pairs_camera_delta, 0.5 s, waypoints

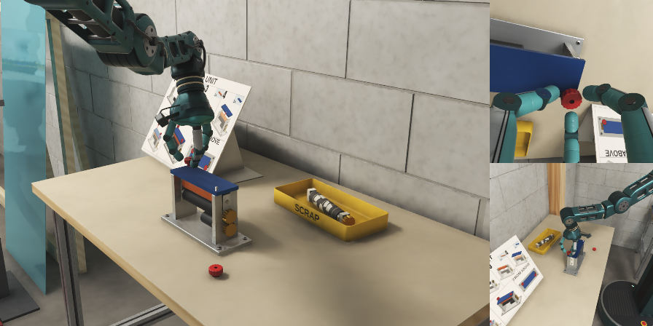R -123 -15 1242, -7 87 48, -36 -47 80, 34, tips 0 -26 152, 22 13 152, -22 13 152. Base. Camera 552, 0 -94 -33

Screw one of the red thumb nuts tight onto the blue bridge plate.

position x=-1 y=+1 z=+0 rotation rx=-0.3 ry=-63.9 rz=-23.0 grip=-1 thumb thumb_x=+0 thumb_y=+0 thumb_z=+0 index index_x=-1 index_y=-1 index_z=+0 middle middle_x=+0 middle_y=+0 middle_z=+0 | base forward=+0 left=+0 turn_left=+0.0
